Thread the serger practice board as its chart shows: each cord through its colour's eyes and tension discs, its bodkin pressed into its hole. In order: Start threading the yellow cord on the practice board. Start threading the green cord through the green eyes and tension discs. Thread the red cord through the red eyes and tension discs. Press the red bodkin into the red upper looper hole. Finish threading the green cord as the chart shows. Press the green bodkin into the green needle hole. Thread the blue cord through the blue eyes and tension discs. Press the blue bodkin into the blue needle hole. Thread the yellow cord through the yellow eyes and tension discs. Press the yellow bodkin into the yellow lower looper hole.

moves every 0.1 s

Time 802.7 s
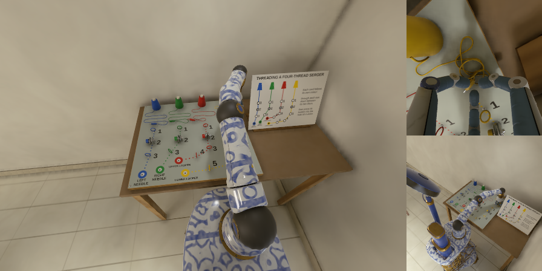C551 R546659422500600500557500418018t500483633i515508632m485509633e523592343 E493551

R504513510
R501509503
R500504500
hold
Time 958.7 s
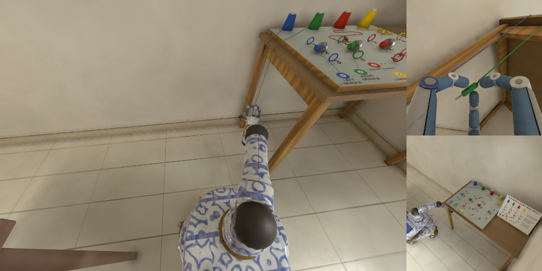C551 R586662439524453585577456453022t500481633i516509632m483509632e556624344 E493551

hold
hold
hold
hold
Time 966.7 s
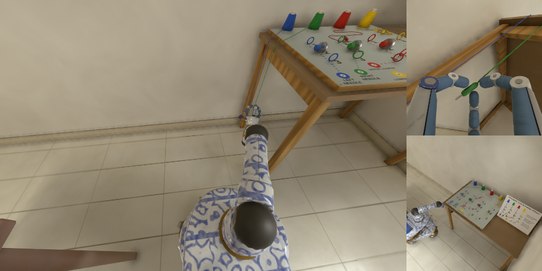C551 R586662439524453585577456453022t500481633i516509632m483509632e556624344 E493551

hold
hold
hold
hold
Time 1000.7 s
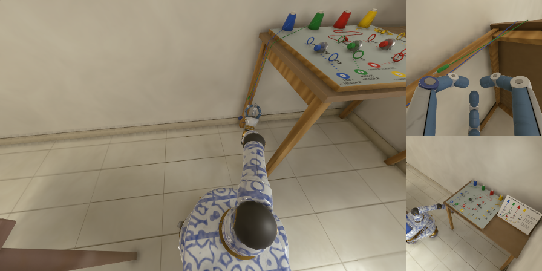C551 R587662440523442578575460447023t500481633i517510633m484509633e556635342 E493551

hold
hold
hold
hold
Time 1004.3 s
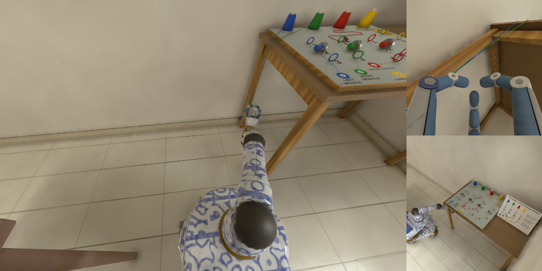C551 R587662440523442578575460447023t500481633i517510633m484509633e556635342 E493551

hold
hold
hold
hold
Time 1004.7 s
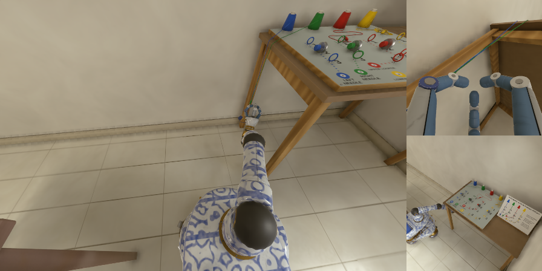C551 R587662440523442578575460447023t500481633i517510633m484509633e556635342 E493551

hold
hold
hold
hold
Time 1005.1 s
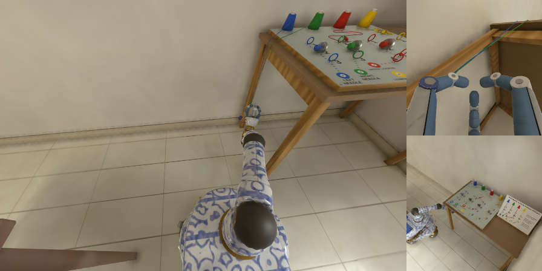C551 R587662440523442578575460447023t500481633i517510633m484509633e556635342 E493551

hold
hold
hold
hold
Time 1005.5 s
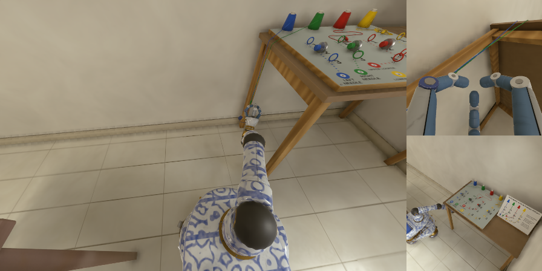C551 R587662440523442578575460447023t500481633i517510633m484509633e556635342 E493551

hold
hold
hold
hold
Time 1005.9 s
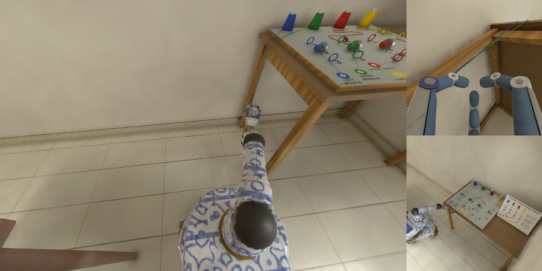C551 R587662440523442578575460447023t500481633i517510633m484509633e556635342 E493551

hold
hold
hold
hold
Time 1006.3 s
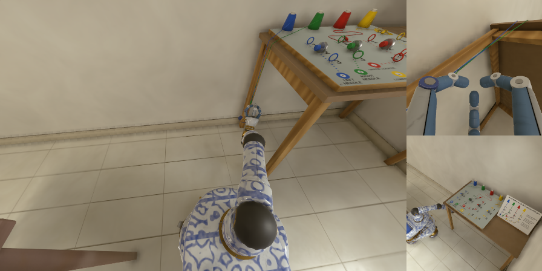C551 R587662440523442578575460447023t500481633i517510633m484509633e556635342 E493551

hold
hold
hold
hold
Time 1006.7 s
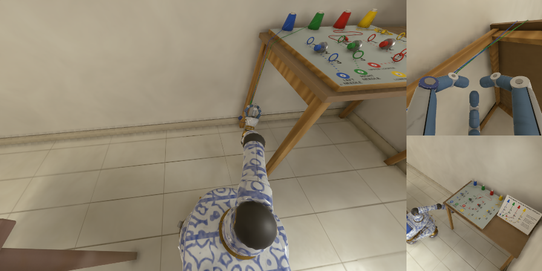C551 R587662440523442578575460447023t500481633i517510633m484509633e556635342 E493551

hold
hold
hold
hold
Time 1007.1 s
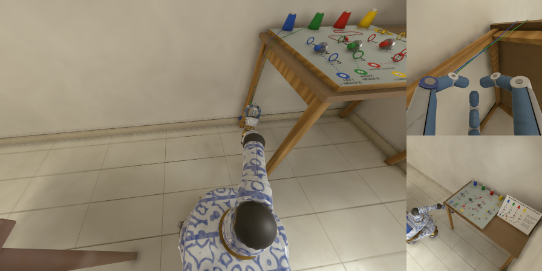C551 R587662440523442578575460447023t500481633i517510633m484509633e556635342 E493551

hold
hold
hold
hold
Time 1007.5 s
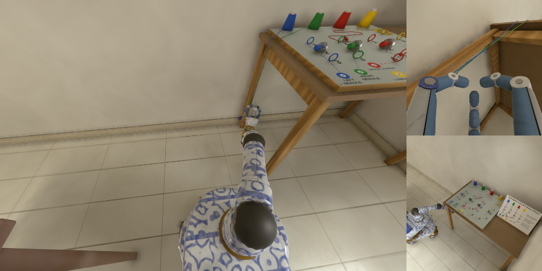C551 R587662440523442578575460447023t500481633i517510633m484509633e556635342 E493551

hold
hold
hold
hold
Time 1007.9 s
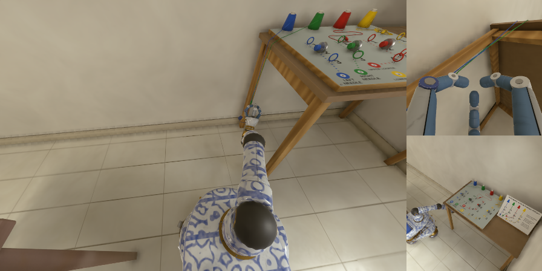C551 R587662440523442578575460447023t500481633i517510633m484509633e556635342 E493551

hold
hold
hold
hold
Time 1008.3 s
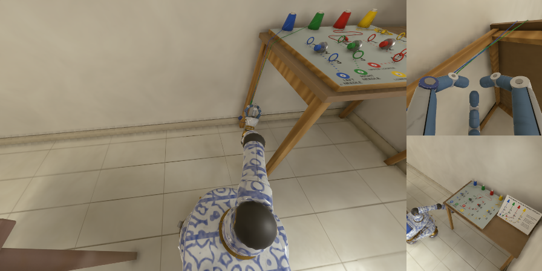C551 R587662440523442578575460447023t500481633i517510633m484509633e556635342 E493551

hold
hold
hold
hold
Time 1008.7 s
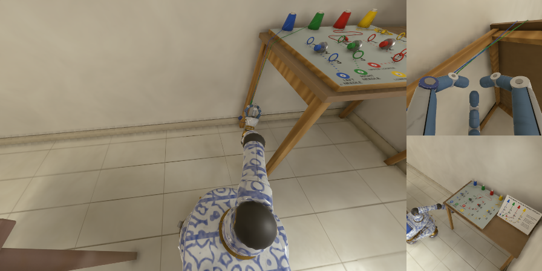C551 R587662440523442578575460447023t500481633i517510633m484509633e556635342 E493551

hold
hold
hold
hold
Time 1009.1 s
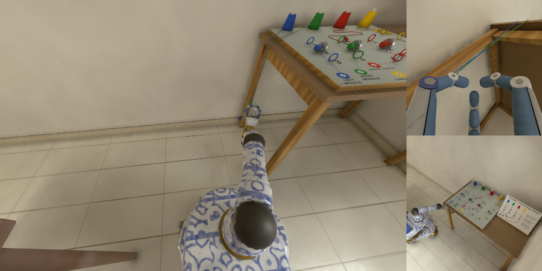C551 R587662440523442578575460447023t500481633i517510633m484509633e556635342 E493551

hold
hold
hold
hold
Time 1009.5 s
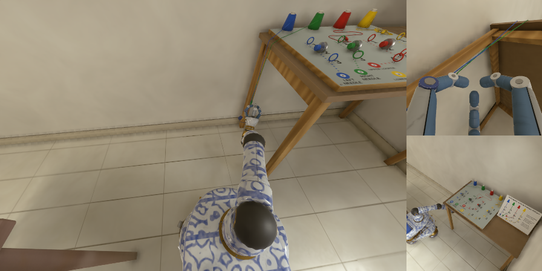C551 R587662440523442578575460447023t500481633i517510633m484509633e556635342 E493551

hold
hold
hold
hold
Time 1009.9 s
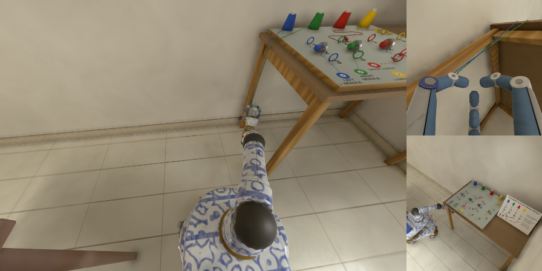C551 R587662440523442578575460447023t500481633i517510633m484509633e556635342 E493551

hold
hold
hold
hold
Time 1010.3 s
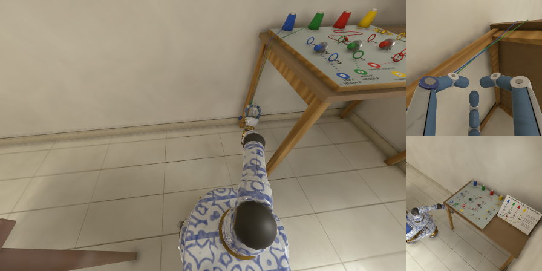C551 R587662440523442578575460447023t500481633i517510633m484509633e556635342 E493551

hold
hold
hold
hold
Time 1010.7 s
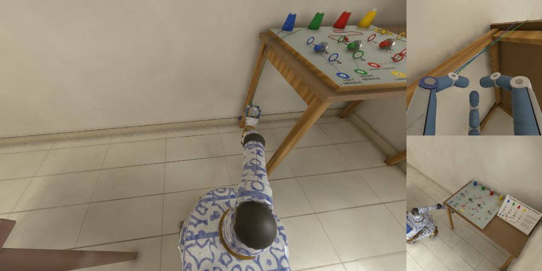C551 R587662440523442578575460447023t500481633i517510633m484509633e556635342 E493551

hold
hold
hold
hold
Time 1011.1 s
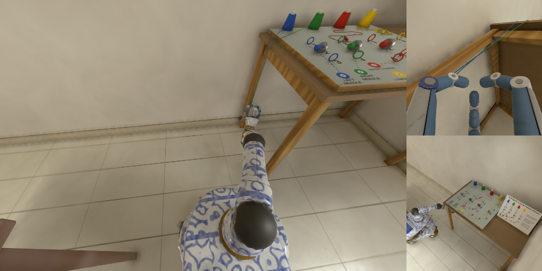C551 R587662440523442578575460447023t500481633i517510633m484509633e556635342 E493551

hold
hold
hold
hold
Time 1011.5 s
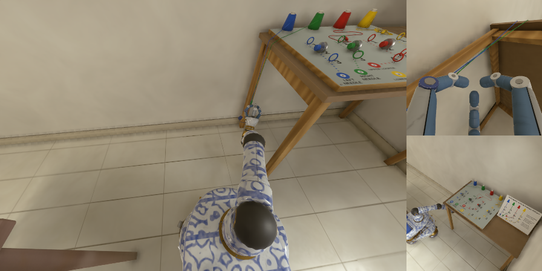C551 R587662440523442578575460447023t500481633i517510633m484509633e556635342 E493551

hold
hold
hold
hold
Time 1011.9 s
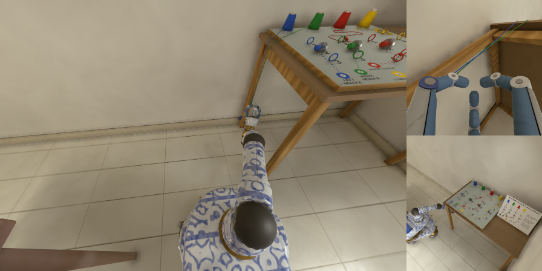C551 R587662440523442578575460447023t500481633i517510633m484509633e556635342 E493551

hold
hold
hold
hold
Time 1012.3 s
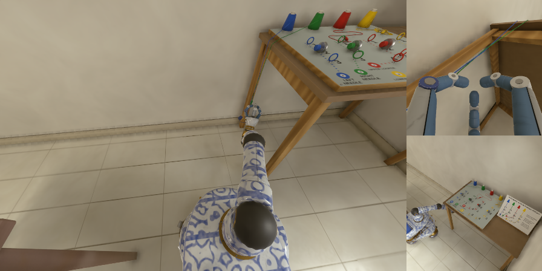C551 R587662440523442578575460447023t500481633i517510633m484509633e556635342 E493551

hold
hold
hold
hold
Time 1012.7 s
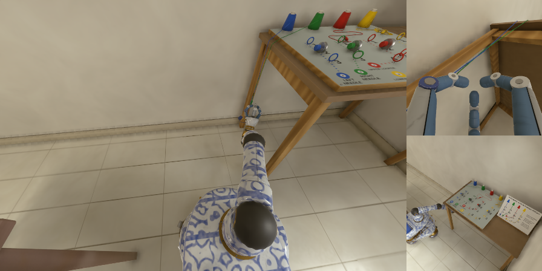C551 R587662440523442578575460447023t500481633i517510633m484509633e556635342 E493551

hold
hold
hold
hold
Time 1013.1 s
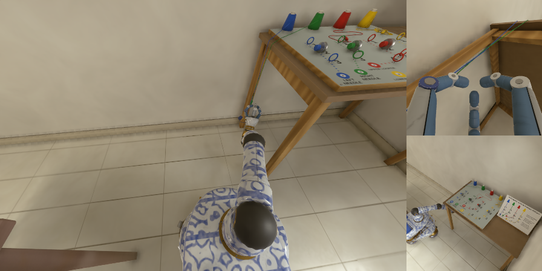C551 R587662440523442578575460447023t500481633i517510633m484509633e556635342 E493551

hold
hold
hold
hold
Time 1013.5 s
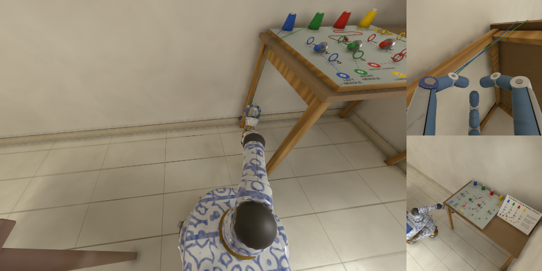C551 R587662440523442578575460447023t500481633i517510633m484509633e556635342 E493551

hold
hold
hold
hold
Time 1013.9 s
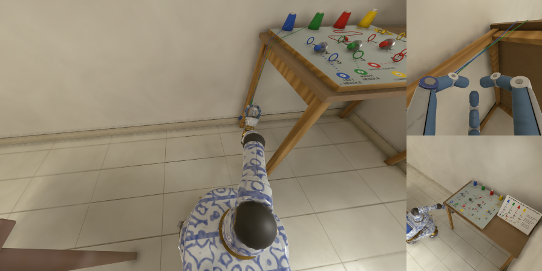C551 R587662440523442578575460447023t500481633i517510633m484509633e556635342 E493551

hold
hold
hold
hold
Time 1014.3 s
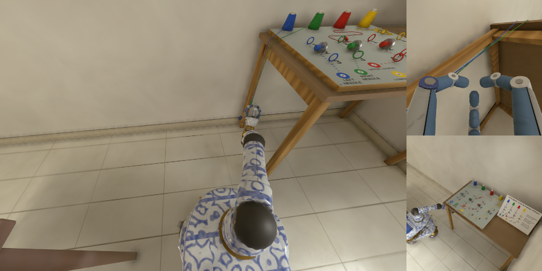C551 R587662440523442578575460447023t500481633i517510633m484509633e556635342 E493551

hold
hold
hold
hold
